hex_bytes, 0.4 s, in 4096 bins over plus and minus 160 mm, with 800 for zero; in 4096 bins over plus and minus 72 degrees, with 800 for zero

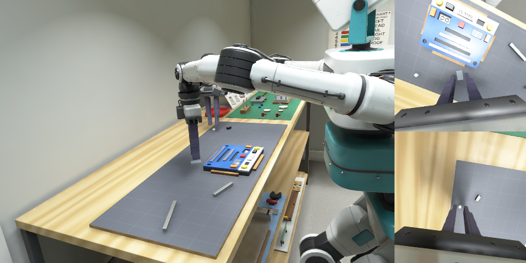R 41 360 1233, 0 100 0, 91 -1 -42, 21. L -36 359 893, 0 100 0, 13 0 -99, 30. Base. Camera 408, -3 31 95, 100 8 0

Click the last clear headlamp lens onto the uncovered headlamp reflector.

800800800800800800D688007FB821800800800C4F800800800
